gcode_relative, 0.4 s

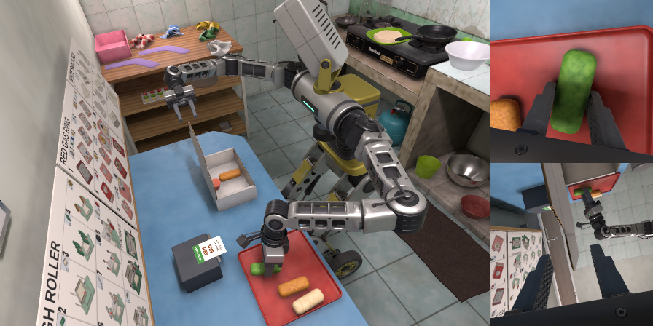R 520 -153 238, 0 94 -35, -100 0 0, 43. L 454 384 23, 20 7 -98, -29 -95 -13, 35. Base. Camera 598 783 832, -20 -70 -68, -93 36 -9

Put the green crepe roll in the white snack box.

T2 G91 G1 X-0.2 Y-0.7 Z25.4 A0.0 B0.0 C0.0 S31.8
